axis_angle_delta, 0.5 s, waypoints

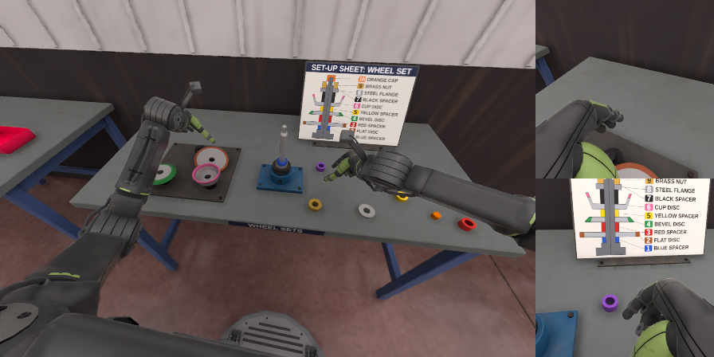R 550 -111 906, 20 49 -85, 92 -39 0, 33, tips 15 14 124, 15 79 125, 6 43 74, -10 40 66, -21 39 60. L 640 332 938, 39 -35 -85, -67 -74 0, 96, tips 15 14 122, 21 -108 123, 4 -108 124, -13 -109 120, -28 -105 102. Base. Camera 101 13 1342, 66 11 -74, 17 -99 0

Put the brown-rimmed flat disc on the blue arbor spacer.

right position: -1.0 -4.4 -0.3; rotation: -0.02 0.04 -1.00 3.1; gripper: 3.2; thumb: 0.0 0.0 0.0; index: 0.0 0.0 0.0; middle: 0.0 0.0 0.0; ring: 0.0 0.0 0.0; little: 0.0 0.0 0.0
left position: -0.4 -0.2 -0.6; rotation: 0.26 0.00 -0.97 7.3; thumb: 0.2 1.6 -1.0; index: 0.0 -1.5 -1.0; middle: 0.0 -1.5 -0.9; ring: 0.0 -1.4 -0.9; little: 0.0 -1.2 -1.0
base: 0.0 0.0 0.0
